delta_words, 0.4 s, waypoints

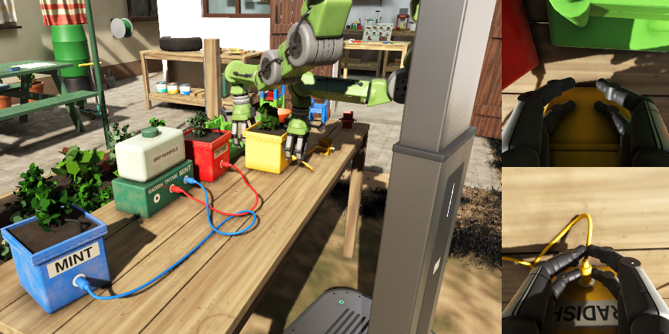R 157 492 1272, -4 100 2, -44 0 -90, 0, tips 18 -4 147, 18 9 146, -18 13 145, -18 -13 144. L -19 469 1354, 10 99 -4, 44 0 90, 27, tips 18 22 146, 18 -22 147, -18 -22 146, -18 21 146. Base. Camera 542, 0 38 92, 100 1 0

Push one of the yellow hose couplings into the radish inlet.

R left 2 up 1 away 1 tipaway 1 tipleft 2t500520483i500467474m500467478r500531480 L right 1 down 1 near 1 tipaway 0 open 1t500500500i500500500m500500501r500500500 B500500500
